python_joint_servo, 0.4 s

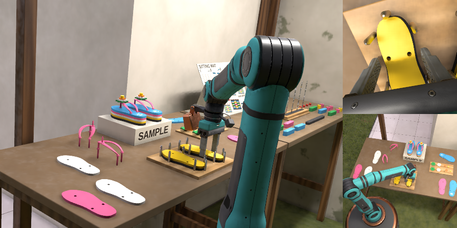R joints 28 -11 124 0 67 -46, 466 -217 34, 0 0 -100, -32 95 0, 68. Camera -636 732 526, 80 -55 -25, -54 -83 11
arm.servo_j([0.489, -0.183, 2.158, -0.003, 1.166, -0.809])
arm.gripper.move(0.068)

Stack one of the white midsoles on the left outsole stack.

arm.servo_j([0.474, -0.207, 2.140, -0.003, 1.208, -0.794])
